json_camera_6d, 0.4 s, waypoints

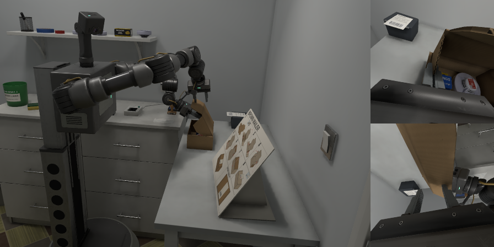R 83 -126 1533, 14 64 75, -99 5 14, 47. L 86 -36 1660, 85 51 11, -6 32 -95, 2. Base. Camera 628, 4 -94 -34
{"right": {"position": [0.083, -0.126, 1.533], "rotation": [-0.052, 0.766, -0.641, -0.989, 0.050, 0.141], "gripper": 0.047}, "left": {"position": [0.086, -0.036, 1.660], "rotation": [0.516, -0.801, -0.302, -0.064, 0.316, -0.947], "gripper": 0.002}, "base": [0.000, 0.000, 0.000]}

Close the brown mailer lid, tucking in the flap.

{"right": {"position": [0.086, -0.085, 1.546], "rotation": [-0.106, 0.762, -0.639, -0.993, -0.053, 0.101], "gripper": 0.047}, "left": {"position": [0.086, -0.035, 1.660], "rotation": [0.532, -0.793, -0.298, -0.063, 0.313, -0.948], "gripper": 0.000}, "base": [0.000, 0.000, 0.001]}
